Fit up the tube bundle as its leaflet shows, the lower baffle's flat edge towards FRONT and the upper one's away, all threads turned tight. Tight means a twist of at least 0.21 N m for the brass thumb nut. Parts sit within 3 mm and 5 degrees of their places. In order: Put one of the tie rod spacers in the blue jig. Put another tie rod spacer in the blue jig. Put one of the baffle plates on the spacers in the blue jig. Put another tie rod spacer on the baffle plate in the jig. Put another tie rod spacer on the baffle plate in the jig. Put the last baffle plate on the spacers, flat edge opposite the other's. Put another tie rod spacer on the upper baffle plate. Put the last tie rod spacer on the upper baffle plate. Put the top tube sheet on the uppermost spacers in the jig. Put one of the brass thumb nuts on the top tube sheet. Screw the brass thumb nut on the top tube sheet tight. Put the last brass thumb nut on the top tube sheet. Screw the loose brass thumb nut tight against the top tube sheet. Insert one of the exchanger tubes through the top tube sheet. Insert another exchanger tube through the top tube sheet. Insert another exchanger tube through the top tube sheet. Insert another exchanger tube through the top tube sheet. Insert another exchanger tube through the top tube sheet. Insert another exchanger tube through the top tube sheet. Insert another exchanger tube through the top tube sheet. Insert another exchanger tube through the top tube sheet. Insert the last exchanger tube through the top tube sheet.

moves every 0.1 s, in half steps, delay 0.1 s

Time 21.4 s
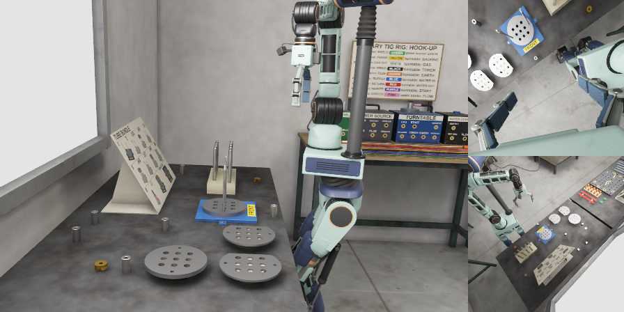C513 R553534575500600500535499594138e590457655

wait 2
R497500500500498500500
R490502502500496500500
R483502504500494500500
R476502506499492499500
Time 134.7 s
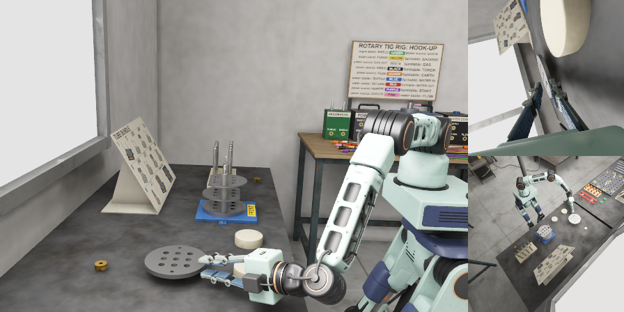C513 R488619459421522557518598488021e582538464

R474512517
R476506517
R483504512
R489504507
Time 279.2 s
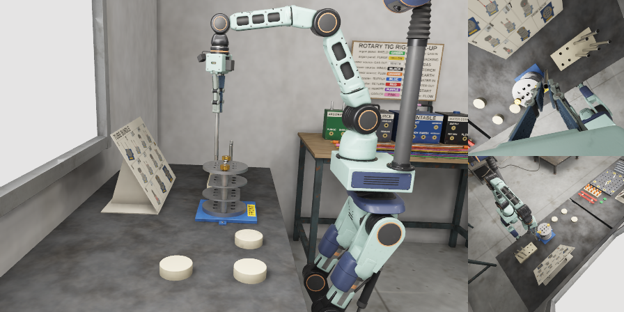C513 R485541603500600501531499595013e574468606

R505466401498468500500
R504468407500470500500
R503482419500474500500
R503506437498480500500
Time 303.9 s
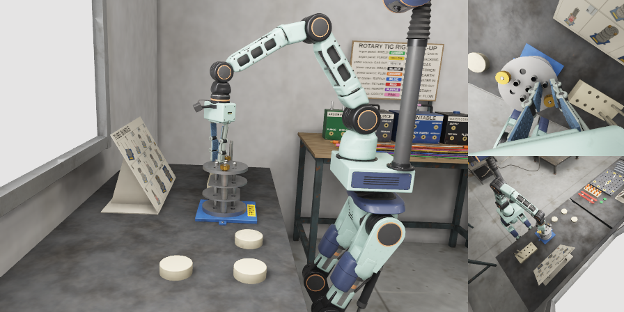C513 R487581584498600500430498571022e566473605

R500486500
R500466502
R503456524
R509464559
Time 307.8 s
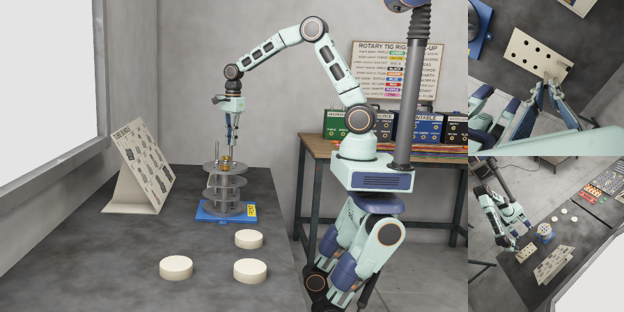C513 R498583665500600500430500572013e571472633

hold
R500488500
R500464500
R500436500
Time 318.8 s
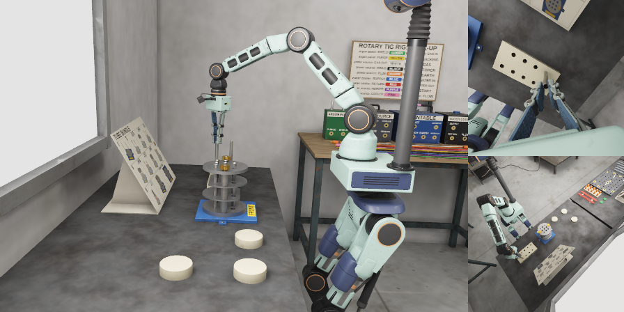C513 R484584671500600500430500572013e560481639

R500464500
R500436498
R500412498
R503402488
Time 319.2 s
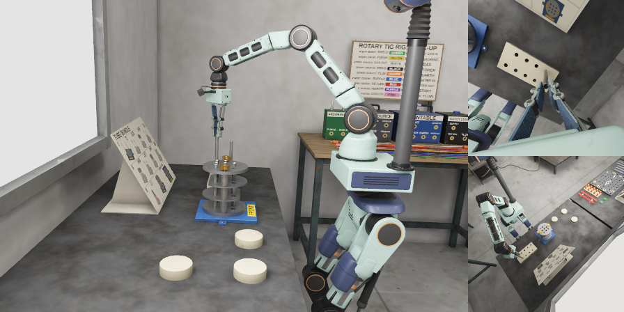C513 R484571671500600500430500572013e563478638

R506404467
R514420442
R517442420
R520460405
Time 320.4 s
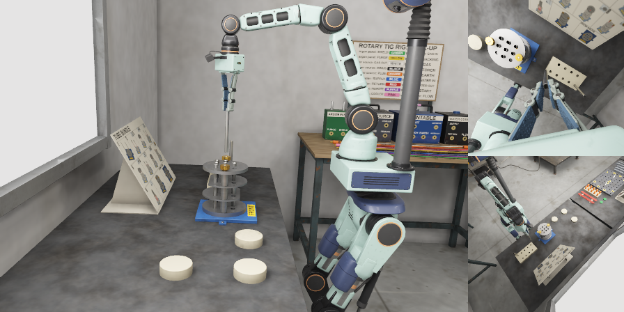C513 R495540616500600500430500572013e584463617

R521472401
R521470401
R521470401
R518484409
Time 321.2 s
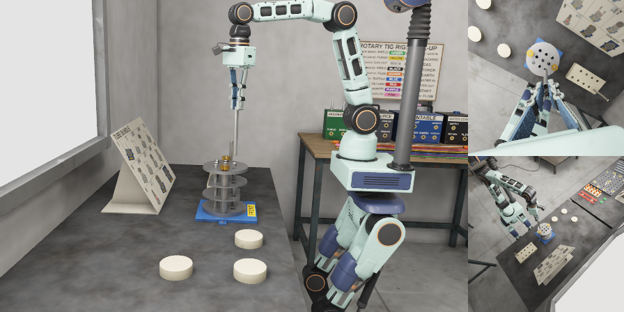C513 R502538583500600500430500572013e587463610

R500516500
R500508500
R498506500
hold
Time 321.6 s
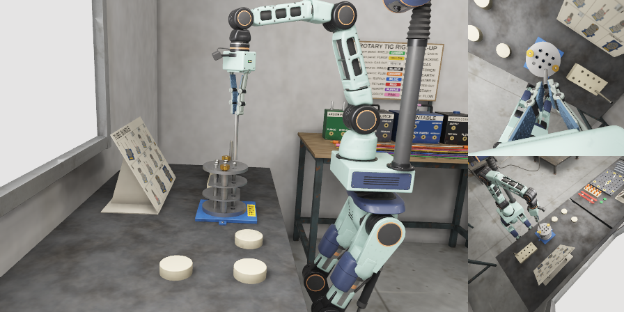C513 R502540583500600500430500572013e586463610

hold
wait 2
R500502500
R500506500
R500508500
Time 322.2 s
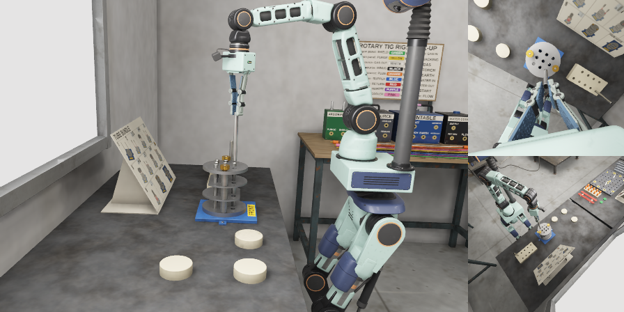C513 R502541583500600500430500572013e586463610

R500510500
R500510500
R500510500
R500508500
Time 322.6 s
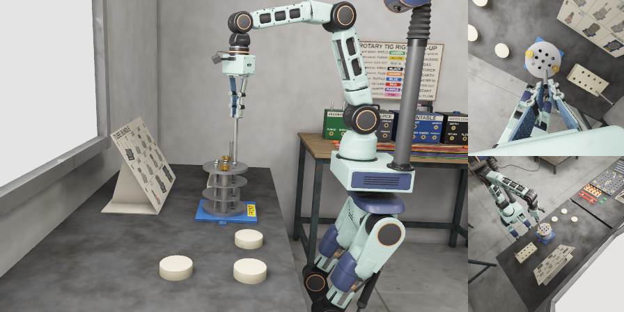C513 R502543583500600500430500572013e586463610

hold
hold
hold
R502520502
R502544502500498502500
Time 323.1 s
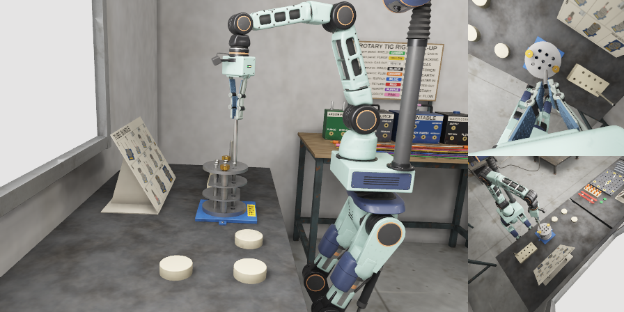C513 R502544583500600500430500572013e586463610

R500564502
R500576500
R500586500
R500590502
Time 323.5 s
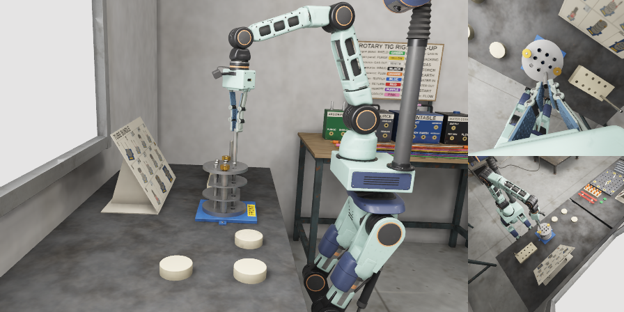C513 R502559583499600500430499571013e583464609

R500584502
R500576502
R500558502
R500538502
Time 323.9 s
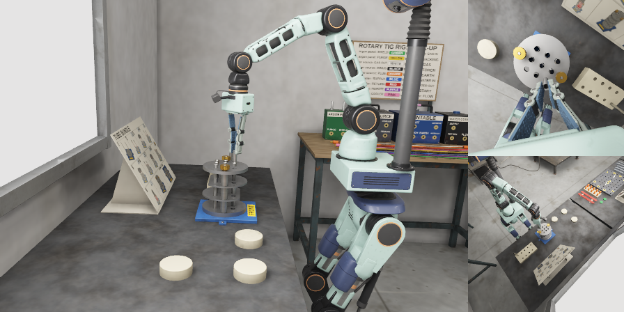C513 R502577583499600500430500571013e577466609

R500520502
R500512502
hold
hold
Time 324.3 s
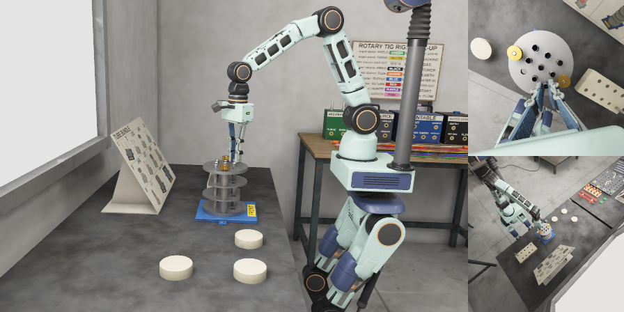C513 R502581583499600500430499571013e576467609

hold
R500498502500500500510
R500498502500500500509
hold
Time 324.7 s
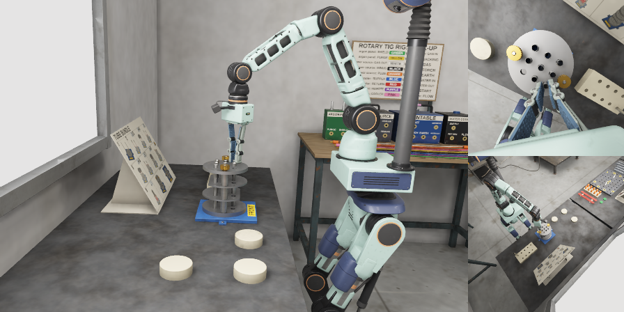C513 R502581583499600500430499571021e576467609

R500498500
R500486500
R500464502
R499456524
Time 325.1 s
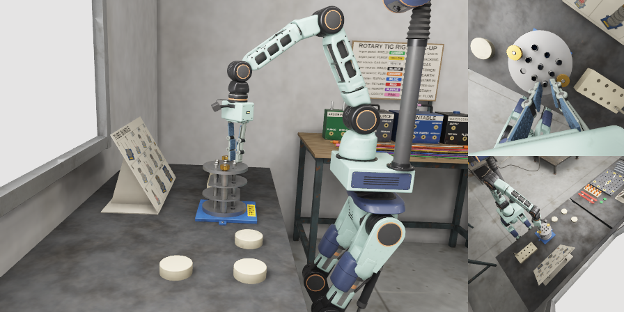C513 R502578583499600500430499571022e577466609

R499464561
R496480589
R495492601
R496500605
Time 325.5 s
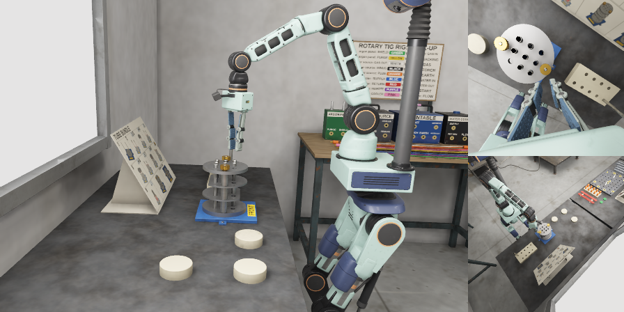C513 R501572600499600500430499571022e581464614

R496504605
R496504605
R496504605
R496502605
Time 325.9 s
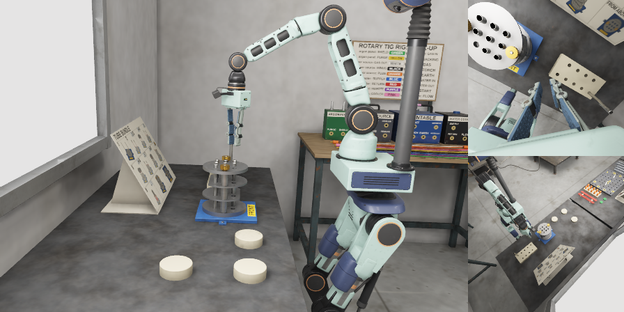C513 R500573623499600499430500571022e581465620

R496502605
R494502605
R496504607502502500500
R496504605
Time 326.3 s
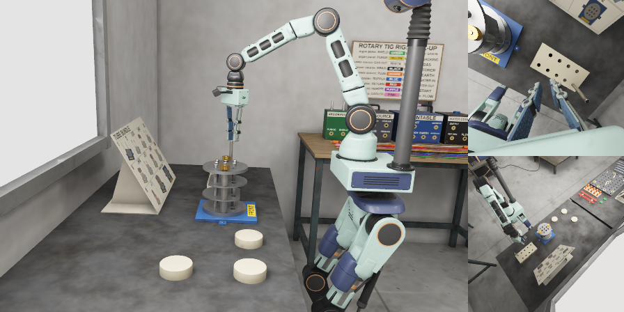C513 R500574646499600500430500571022e578467626

R496502605
R495502601500500500500
R494502595
R497504579
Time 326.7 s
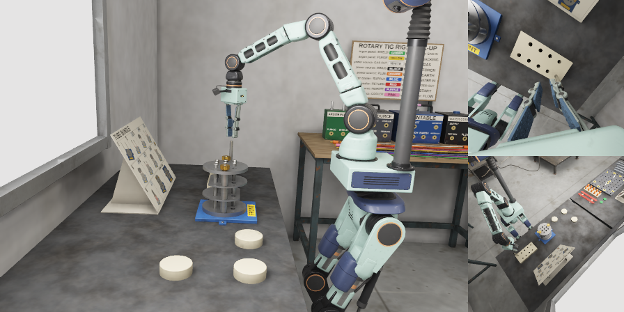C513 R499574668500600499430500571022e574471635

R498506555
R499508526502500500500
R499510508
hold
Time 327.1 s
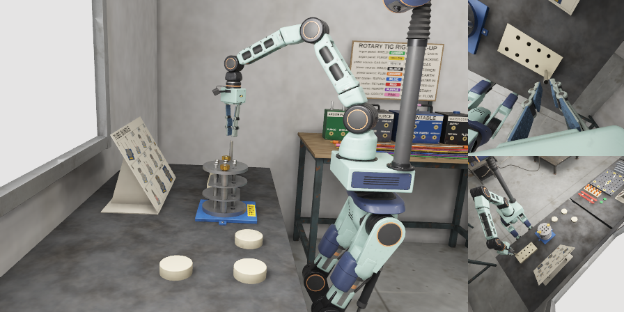C513 R499576676500600500430500572022e572473638

R500504500
R500500500
hold
hold
R500514500
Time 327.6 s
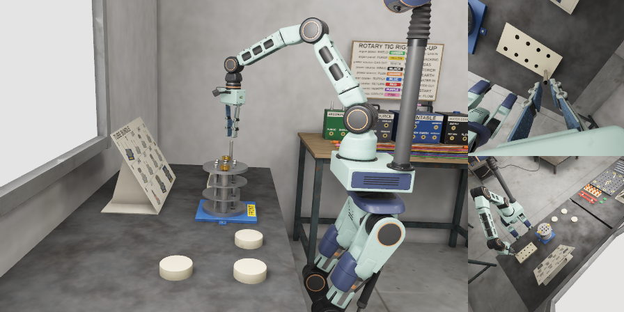C513 R499577676500600500430500572022e572473638

R500528500
R500532502
R500522500
R500514500
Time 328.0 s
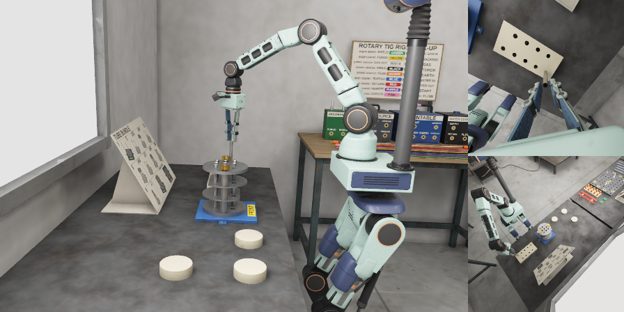C513 R499582676500600500430500572022e570474639

R500508500
R500504500
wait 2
R500500500500500500478
hold
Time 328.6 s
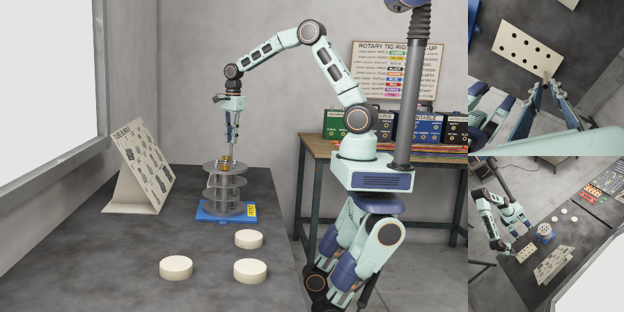C513 R499583676500600500430500571022e570474639

hold
hold
hold
hold
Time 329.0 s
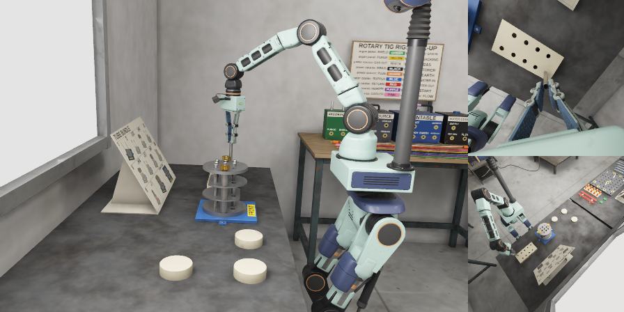C513 R499583676500600500430500572013e570474639

R500486500
R500462500
R502434498
R502410496
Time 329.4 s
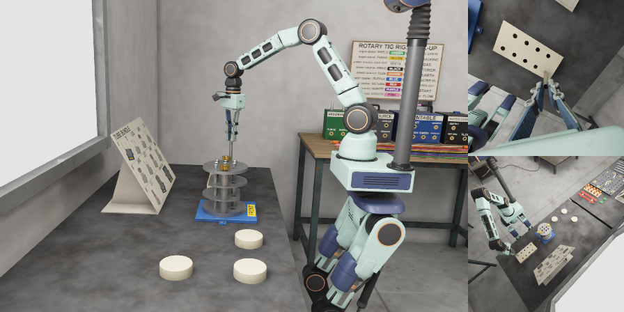C513 R499578676500600500430500572013e572472638

R507410475
R518430442
R525452413
R527464402
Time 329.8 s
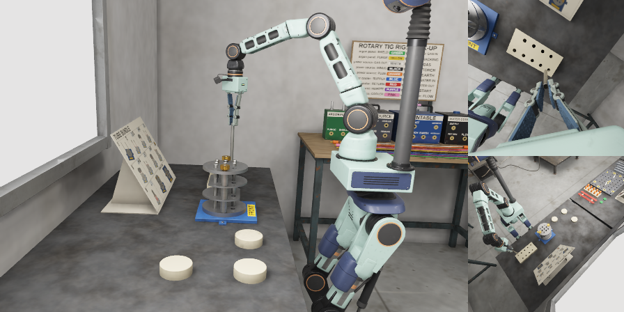C513 R501561668499600500430499572013e581466630

R527470398
R523470397
R519470395
R517470396
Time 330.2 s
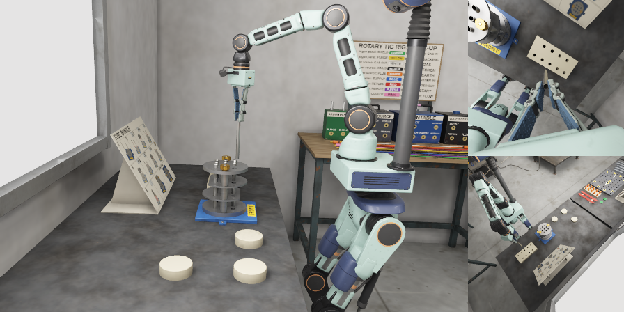C513 R506554645499600501430499572013e591461622

R513470396
R508468394
R504470395
R500470395
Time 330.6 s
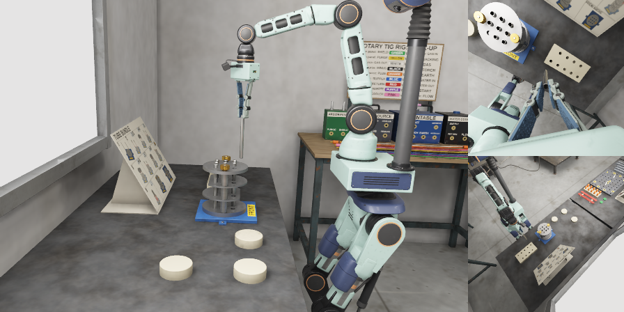C513 R509547622499600501430499572013e596460616

R497470398
R492468396500500500500
R490468394
R487470397
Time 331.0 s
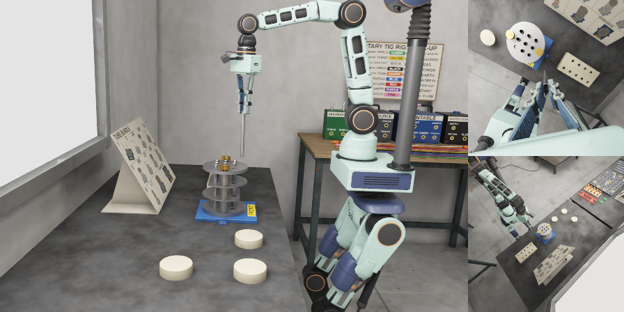C513 R508540600500600501430499572013e594460613

R483470397
R479470398
R480482408
R481502422
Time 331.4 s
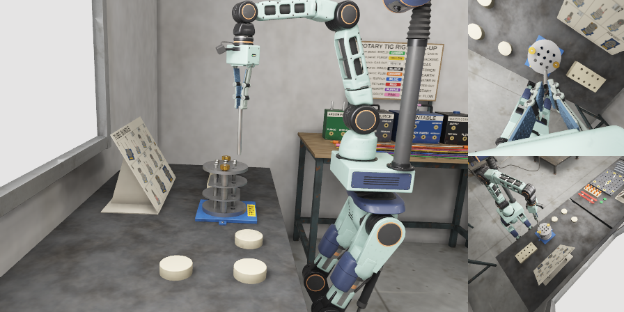C513 R504534577500600501430499572013e585463609

R486520447
R493528477
R499526494
R500516502
